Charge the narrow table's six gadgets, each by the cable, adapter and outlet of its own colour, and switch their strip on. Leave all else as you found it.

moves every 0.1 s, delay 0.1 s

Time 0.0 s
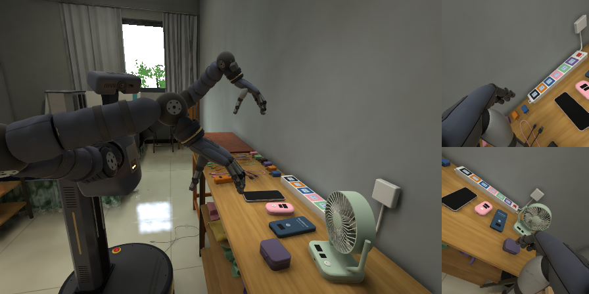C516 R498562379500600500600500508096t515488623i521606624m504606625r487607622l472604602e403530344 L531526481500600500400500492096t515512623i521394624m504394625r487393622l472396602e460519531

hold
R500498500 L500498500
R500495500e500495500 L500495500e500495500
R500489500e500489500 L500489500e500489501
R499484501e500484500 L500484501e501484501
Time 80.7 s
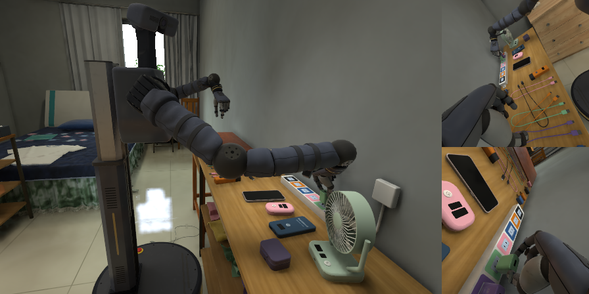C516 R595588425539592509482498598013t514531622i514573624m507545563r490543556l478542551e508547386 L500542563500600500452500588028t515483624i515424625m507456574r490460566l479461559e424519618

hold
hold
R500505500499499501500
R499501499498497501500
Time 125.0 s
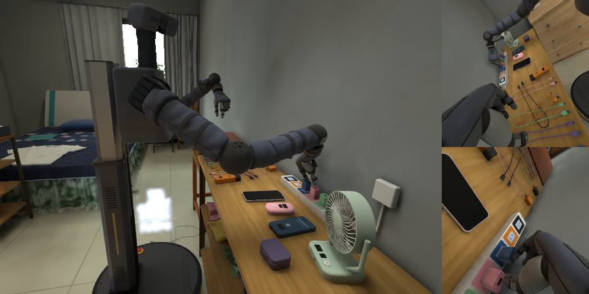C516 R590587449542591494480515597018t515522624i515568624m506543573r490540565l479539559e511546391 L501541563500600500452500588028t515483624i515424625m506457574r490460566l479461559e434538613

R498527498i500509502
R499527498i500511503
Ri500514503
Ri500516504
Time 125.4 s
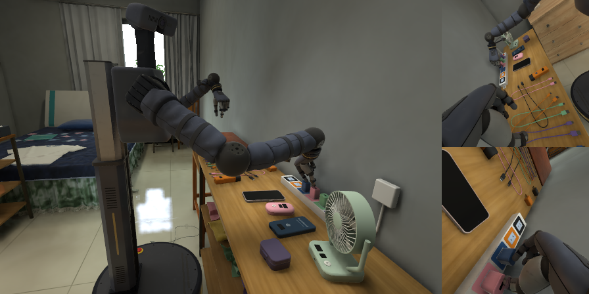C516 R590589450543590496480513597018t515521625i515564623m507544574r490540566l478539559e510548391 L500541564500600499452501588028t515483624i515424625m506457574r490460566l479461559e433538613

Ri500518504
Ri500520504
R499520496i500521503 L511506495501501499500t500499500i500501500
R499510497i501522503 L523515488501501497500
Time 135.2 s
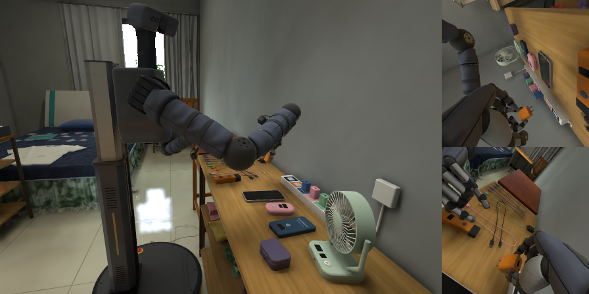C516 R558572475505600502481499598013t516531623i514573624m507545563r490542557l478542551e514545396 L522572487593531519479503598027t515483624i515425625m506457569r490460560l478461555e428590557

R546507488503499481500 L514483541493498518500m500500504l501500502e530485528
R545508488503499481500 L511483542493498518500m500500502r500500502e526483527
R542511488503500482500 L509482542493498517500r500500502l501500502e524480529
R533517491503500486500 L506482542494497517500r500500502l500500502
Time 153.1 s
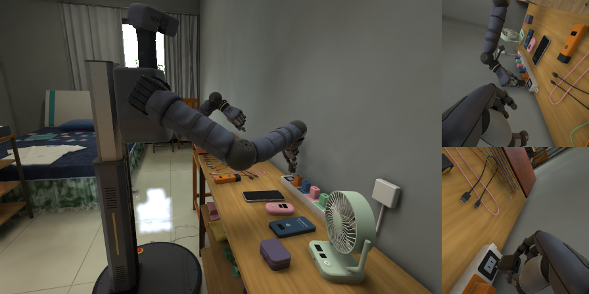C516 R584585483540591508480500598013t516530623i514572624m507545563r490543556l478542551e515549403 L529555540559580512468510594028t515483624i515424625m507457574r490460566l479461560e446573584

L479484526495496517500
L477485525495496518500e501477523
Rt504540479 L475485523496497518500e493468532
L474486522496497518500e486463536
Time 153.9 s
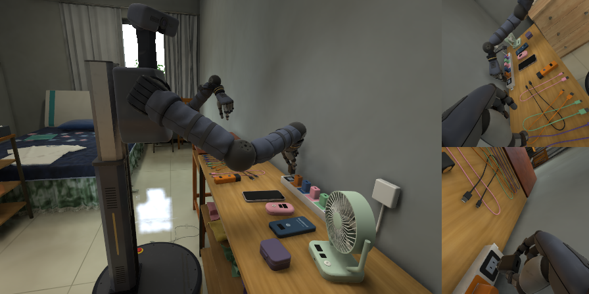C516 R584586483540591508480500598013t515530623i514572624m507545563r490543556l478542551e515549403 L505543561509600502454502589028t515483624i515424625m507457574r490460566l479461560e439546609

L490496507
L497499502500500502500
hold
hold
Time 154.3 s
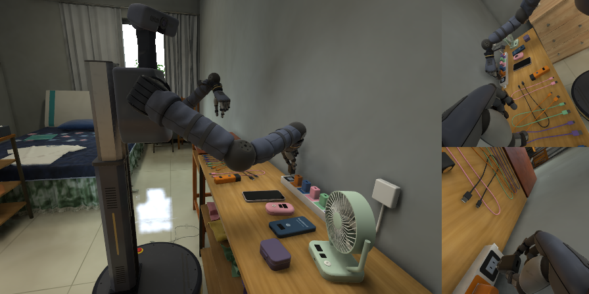C516 R584586483540591508480500598013t515530623i514572624m507545563r490543556l478542551e515549403 L501541563500600500452500588028t515483624i515424625m507457574r490460566l479461560e437543610

hold
R499504500500499500500
R499509500500497501500
R499509500
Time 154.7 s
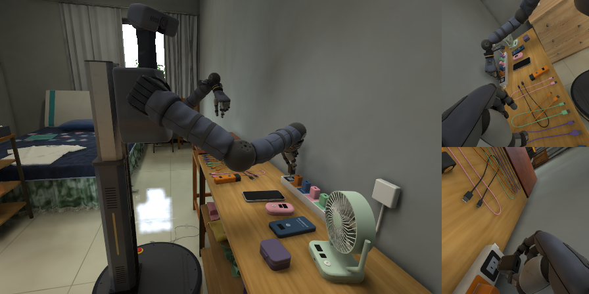C516 R583587483540591509479500598013t515530623i514572624m507545563r490543556l478542551e515549403 L501541563500600500452500588028t515483624i515424625m507457574r490460566l479461560e437543610

R500506500
R500503500
R500502499
R500502497t504540479i511447469
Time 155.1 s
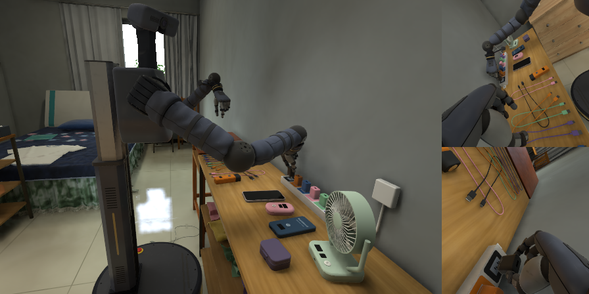C516 R583589484539592509477500597013t515530623i514572624m507545563r490543556l478542551e514550404 L501541563500600500452500588028t515483624i515424625m507457574r490460566l479461560e437543610

R501501496
R501501496
R501501497
R500501499
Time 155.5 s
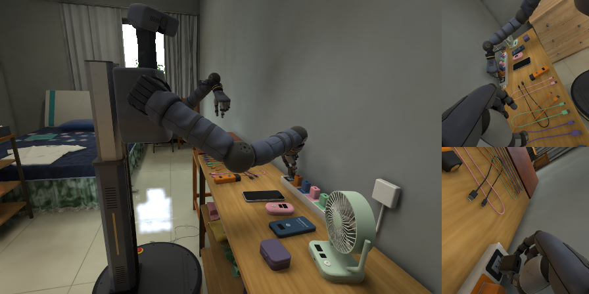C516 R583590482539592510477500597013t513531622i515573624m507545563r490543556l478542551e514550404 L501541563500600500452500588028t515483624i515424625m507457574r490460566l479461560e437543610

R500501501
R500502501
R500503501
R500503500
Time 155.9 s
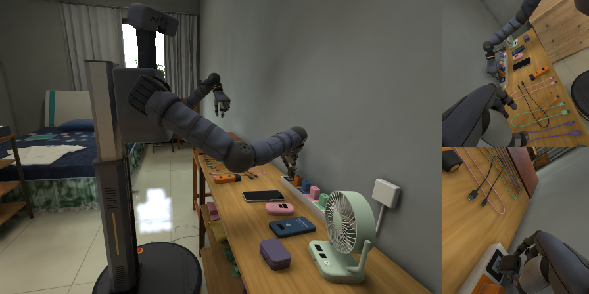C516 R583591483539592509477500597013t512531622i515573624m507545563r490543556l478542551e514551404 L501541563500600500452500588028t515483624i515424625m507457574r490460566l479461560e437543610

R500501500
hold
hold
R501505499
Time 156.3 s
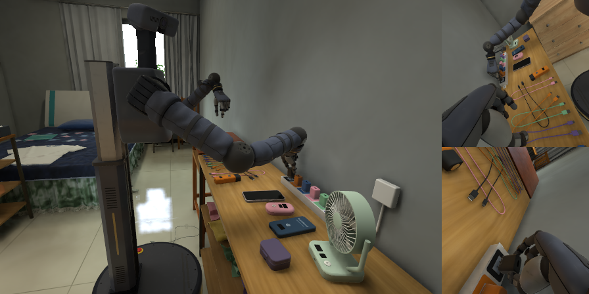C516 R583591483539592509477500597013t512531622i515573624m507545563r490543556l478542551e514551404 L501541563500600500452500588028t515483624i515424625m507457574r490460566l479461560e437543610

R500508498t508539480i510446470
R499511498
R500514497
hold
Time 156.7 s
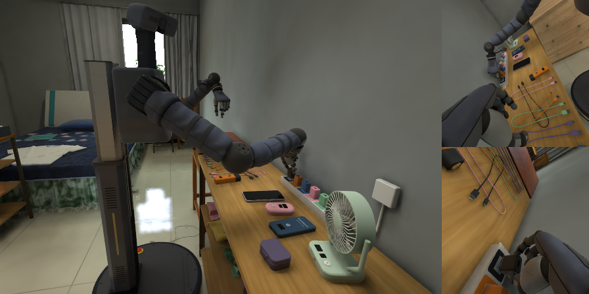C516 R583592483540591510477499597012t511531622i515573624m507545563r490543556l478542551e514551404 L500541563500600500452500588028t515483624i515424625m507457574r490460566l479461560e437543610

L502500500
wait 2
Rt507530487i507456482
Rt502511497i502484497
Rt500499500i500501500
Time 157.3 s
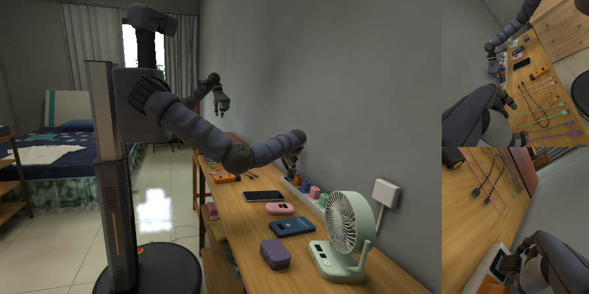C516 R583593482540591510477499597013t512531622i515573624m507545563r490543556l478542551e513552404 L501541563500600500452500588028t515483624i515424625m507457574r490460566l479461560e437543610

Rt500499500i500503500
hold
hold
R500499500
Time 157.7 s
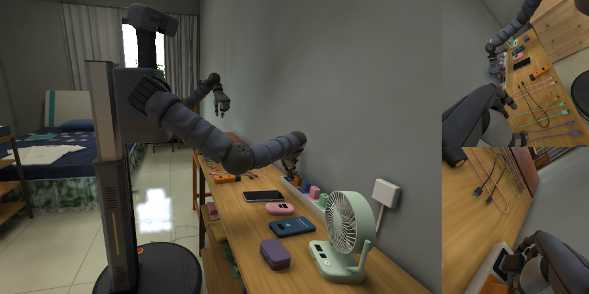C516 R583595482539592509477500597016t511529622i515576624m507545563r490543556l478542551e513552404 L501541563500600500452500588028t515483624i515424625m507457574r490460566l479461560e437543610

R500489500
R500478499t504497501i500500501m499498511r500497510l501497508
R501476496496501499500t504504500i501494500m499498510r500497509
R502481492492501499500t504511498i502487499m500499505r500499505l501499504
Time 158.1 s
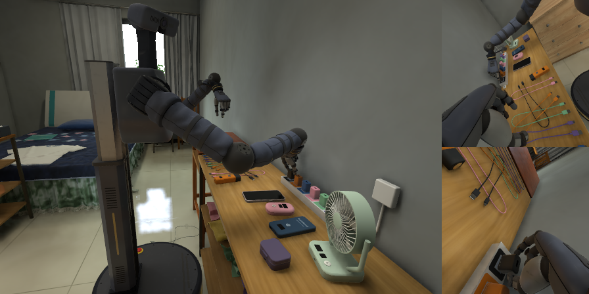C516 R583590482539592509477500597017t512528623i515577624m507544565r490542557l478541552e514551403 L501541563500600500452500588028t515483624i515424625m507457574r490460566l479461560e437543610

R502490491490501499500t502514496i502483497m500500497r500501497l500501498
R502498491490502499500t500489502i499502501m500500502r500500502l500500502
R501507494493501499500m500500502r500499503l500500502e502495499
R499513498m500501504e499500499
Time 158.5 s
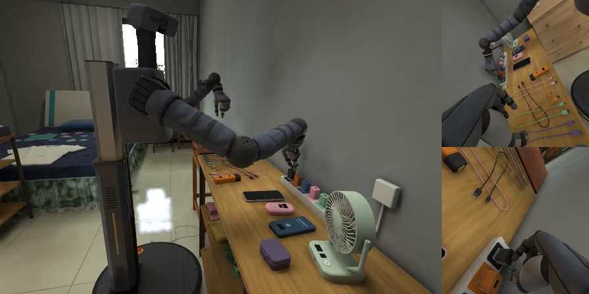C516 R584585478541591496480513597001t516537621i517564623m506543569r490541562l479540556e516546403 L501541563500600500452500588028t515483624i515424625m507457574r490460566l479461560e437543610

R498516500500500500500l500500502
R498521499t500498500m500501502r500500501l500500501
R499526498
R499529497i500508502m500500501
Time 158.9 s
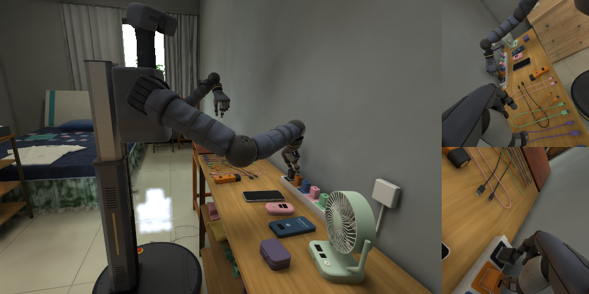C516 R584588478543590496480514597018t515521625i515566623m506544573r490540566l479539559e516547403 L500541563501600500452500588028t515483624i515424625m507457574r490460566l479461560e437543610

R500528496i500511503
Ri500513503
Ri500514504
Ri500516504
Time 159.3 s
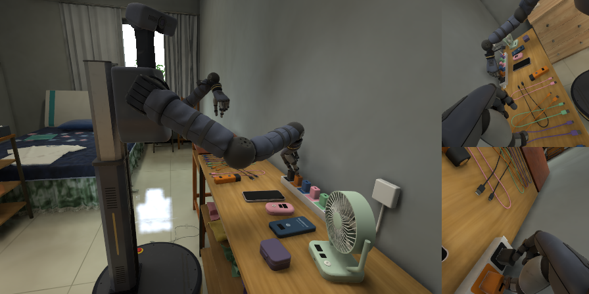C516 R584589479544590497480512597018t515521625i515566623m506543574r490540566l479539559e515547403 L500541563501600500452500588028t515483624i515424625m507457574r490460566l479461560e437543610

R500524495i501517504
R499518496i501518503
R499508496i501518503
R499494497i502518502
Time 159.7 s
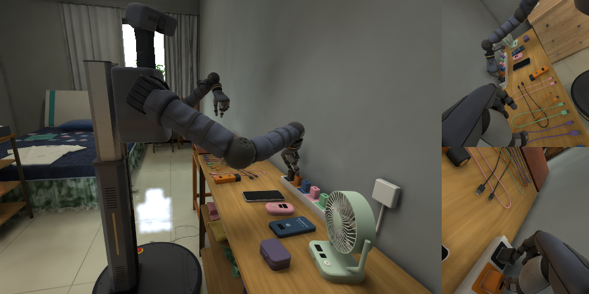C516 R584589478543590497480513597020t515521625i515568625m506543574r490540566l479539559e515547402 L500541563501600500452500588028t515483624i515424625m507457574r490460566l479461560e437543610

R499479500i502516501
R499463502i502510500
R499455501i500495499
R499462500i499488499
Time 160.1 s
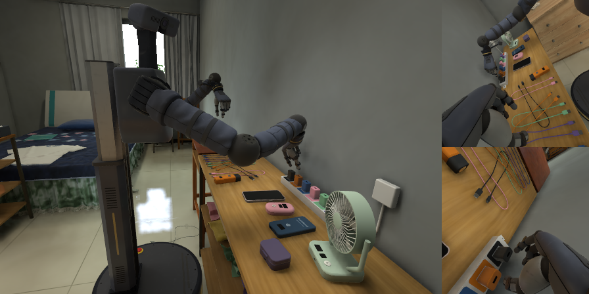C516 R584580477541591494480515597029t515521624i516586627m506544574r490540566l479539559e517543402 L501541563500600500452500588028t515483624i515424625m507457574r490460566l479461560e437543610

R500473499i499488499
R501486499i499493499
R500495500
hold
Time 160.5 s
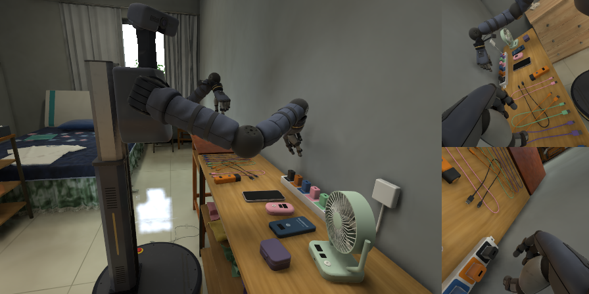C516 R584568477541591494480515597023t515521624i515574626m506543574r490540566l479539559e519538402 L501541563500600500452500588028t515483624i515424625m507457574r490460566l479461560e437543610

hold
hold
Rt500497500i500505501m500500504
Rt500487502i501515502m499503521
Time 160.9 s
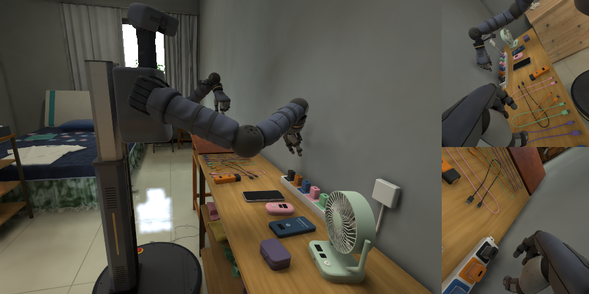C516 R584568477541591494480515597023t515520625i515574625m506543575r490540566l479539559e519538402 L501541563500600500452500588028t515483624i515424625m507457574r490460566l479461560e437543610

R500500500t500475500i504522501m498524542
Rt500472498i507526498m499554545
Rt500479497i506519497m501554530
Ri505511498m502541510
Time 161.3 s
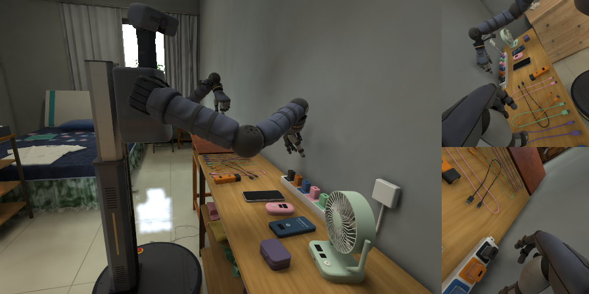C516 R584568477541591494480515597088t515492624i521603625m505587625r490540566l479539559e519538402 L501541563500600500452500588028t515483624i515424625m507457574r490460566l479461560e437543610

Rm501519500
hold
Rm500503500
R499500499500501500500t500504501i500496500m500495500
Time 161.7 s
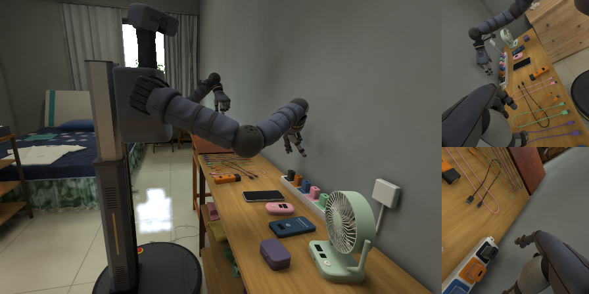C516 R584568477541591494480515597096t515488623i523604625m506606625r490540566l479539559e519538402 L501541563500600500452500588028t515483624i515424625m507457574r490460566l479461560e437543610

R497501493503506501500i500495500
R494503485505511501500t500505501
R491504479507515501500t500507502i501502500
R490503476508517501500t500517503i500499500m500494501r500500498l500500498
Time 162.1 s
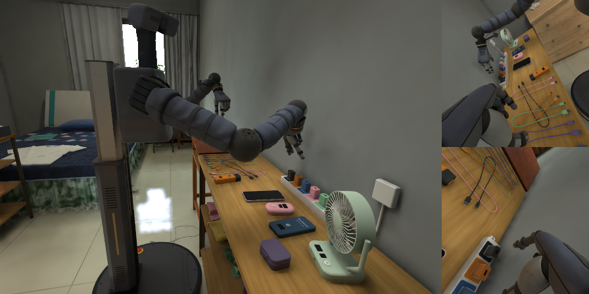C516 R581569472539592494494509599090t515494624i523596627m506601625r490540566l479539559e515541395 L501541563500600500452500588028t515483624i515424625m507457574r490460566l479461560e437543610

R490504476508518502500t500502500i501505498m500498500r500501500l501500500e481506468
R490504476508518502500t500509501i500499500m500494500r500501499l500500499
R490505477507518502500t500491498i500503499m500503500r500500501l500500501
R490504477507518502500l500500501
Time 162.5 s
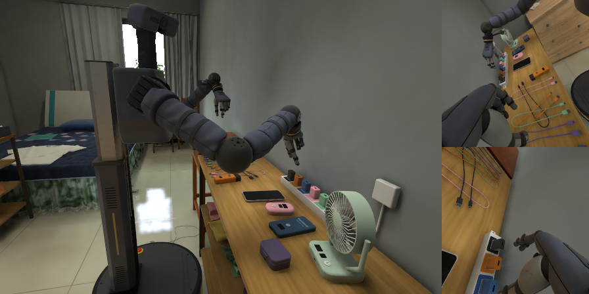C516 R577570463536593495517499599080t515502626i524599626m506596625r490541565l479539559e509543385 L501541563500600500452500588028t515483624i515424625m507457574r490460566l479461560e437543610

R490504476507519502500
R489504476507519502500
R490504477507518501500
R490504477506518501500
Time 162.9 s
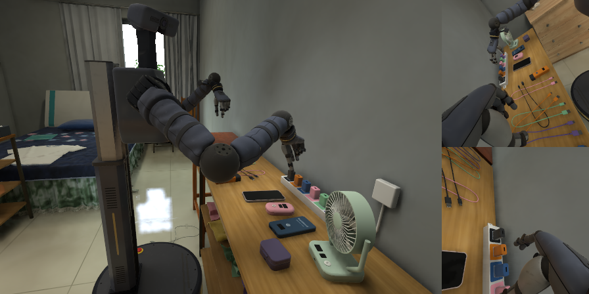C516 R572572451532595496546488588090t515494625i523600626m506600626r490540566l479539560e498544372 L501541563500600500452500588028t515483624i515424625m507457574r490460566l479461560e437543610

R490504476506519502500
R490504476506519502500
R490505477506519502500
R490504477506519502500
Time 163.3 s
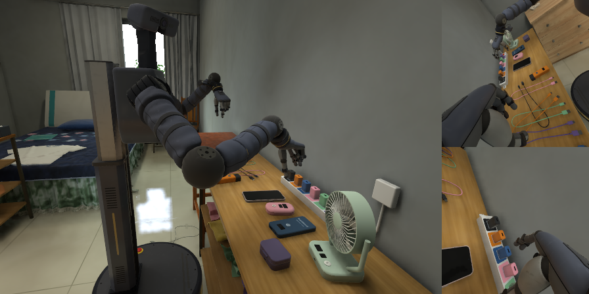C516 R569574442529596496567483573090t515494625i523600626m506600626r490540566l479539560e491544366 L501541563500600500452500588028t515483624i515424625m507457574r490460566l479461560e437543610

R490504476506519502500
R490505476505519503500
R490505477505519503500
R490504477505519502500
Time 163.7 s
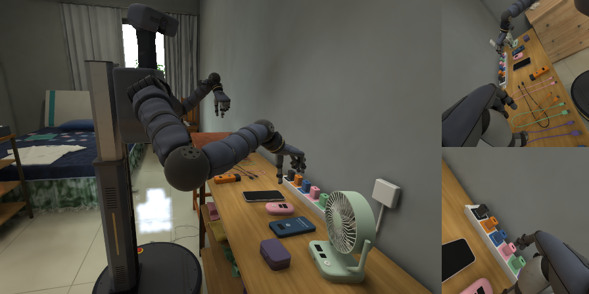C516 R564576432524597497585481550090t515494625i523600626m506600626r490540566l479539560e483542359 L501541563500600500452500588028t515483624i515424625m507457574r490460566l479461560e437543610

R490504476504519502500
R489504476504519502500
R490504477504519502500
R490504477504519503500
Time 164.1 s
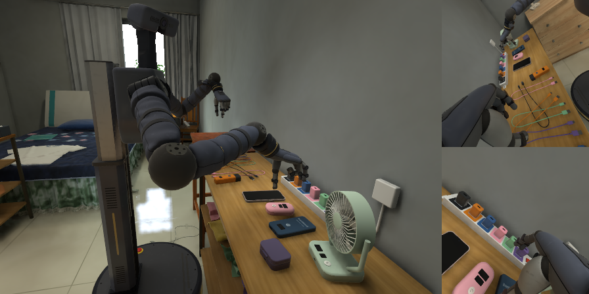C516 R560578422521598497595480522090t515494625i523600626m506600626r490540566l479539560e477540355 L501541563500600500452500588028t515483624i515424625m507457574r490460566l479461560e437543610

R490504477504519503500
R490504477504520502500
R490504476503520502500
R489505476503519503500
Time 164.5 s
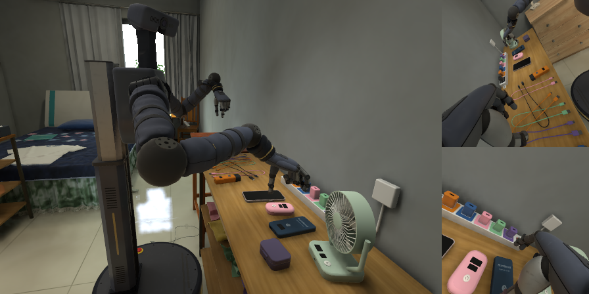C516 R555579412517599498598483493090t515494625i523600626m506600626r490540566l479539560e472536352 L501541563500600500452500588028t515483624i515424625m507457574r490460566l479461560e437543610

R490504476503519503500
R490504477503519503500
R490504477502520502500
R490504477502520502500
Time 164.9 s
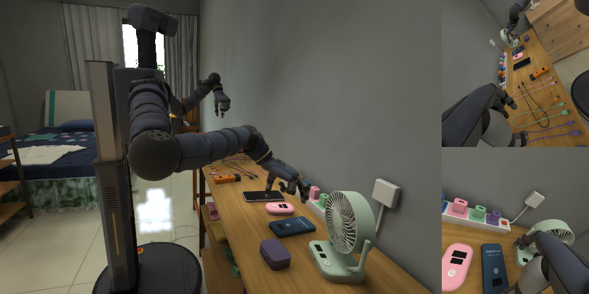C516 R551581402512599499593488465090t515494625i523600626m506600626r490540566l479539560e469532350 L501541563500600500452500588028t515483624i515424625m507457574r490460566l479461560e437543610

R490504476502519503500e498489497
R490505476502519503500
R489505476502520503500
R489504476501520503500
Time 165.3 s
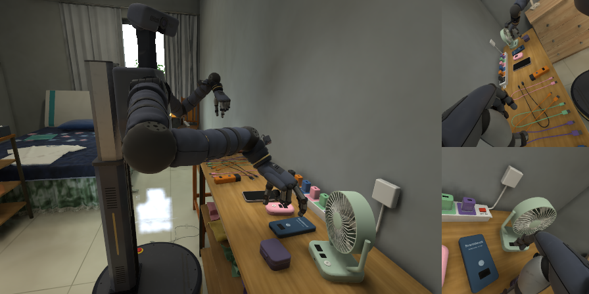C516 R546584390508600499576494436090t515494625i523600626m506600626r490540566l479539560e468527348 L501541563500600500452500588028t515483624i515424625m507457574r490460566l479461560e437543610

R490504476501519503500
R490504477501519503500
R490504477501519503500
R490504477501520503500
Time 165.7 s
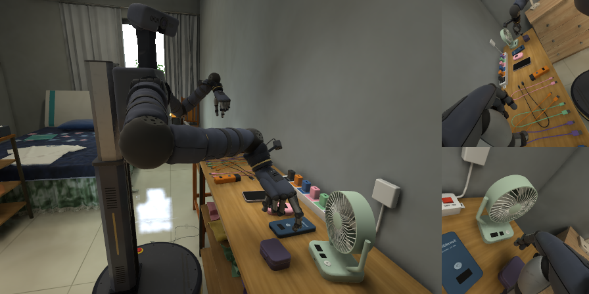C516 R542585382504600499558497419090t515494625i523600626m506600626r490540566l479539560e467526347 L501541563500600500452500588028t515483624i515424625m507457574r490460566l479461560e437543610

R490504477501519503500
R491506479500518502500
R493511484500513502500
R495514489500507501500
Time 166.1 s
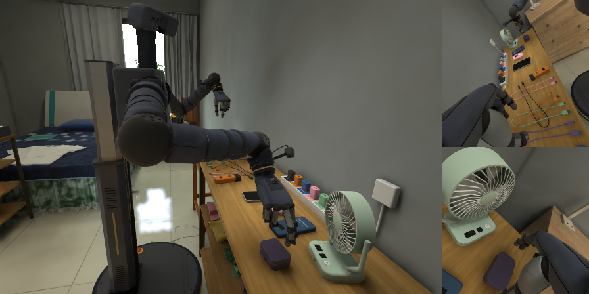C516 R538587372500600500534500406090t515494625i523600626m506600626r490540566l479539560e467524347 L501541563500600500452500588028t515483624i515424625m507457574r490460566l479461560e437543610

R498510494
hold
hold
hold
R500512501500501503500
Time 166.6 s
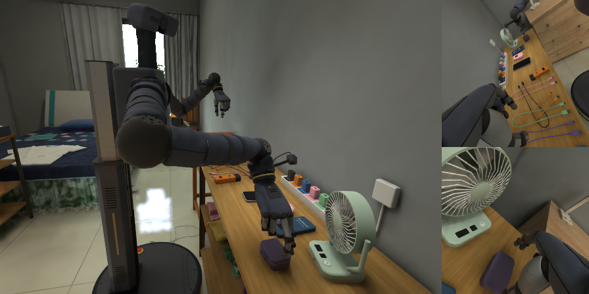C516 R537591370500600500531500405090t515494625i523600626m506600626r490540566l479539560e466525347 L501541563500600500452500588028t515483624i515424625m507457574r490460566l479461560e437543610

R501524501499501505500
R501527501
R500524500499500502500
R500519500
